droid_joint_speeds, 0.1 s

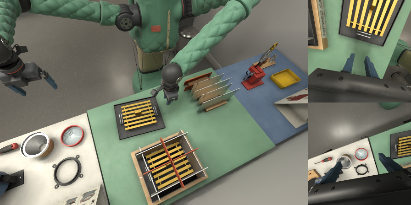R joints 1 110 12 97 112 -99 11, 601 -691 299, 0 0 -100, 0 100 0, 110. L joints 129 6 -124 96 -49 63 -20, 706 -156 133, 0 0 -100, -100 -2 0, 31. Torso joints 453. Camera 1060 -350 810, -46 16 -87, 29 96 2

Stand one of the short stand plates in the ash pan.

[0.00, -0.02, -0.01, 0.01, -0.01, 0.01, 0.00, 0.00, 0.10, 0.36, -0.12, 0.26, -0.08, 0.03, -0.09, 0.72, 0.012]
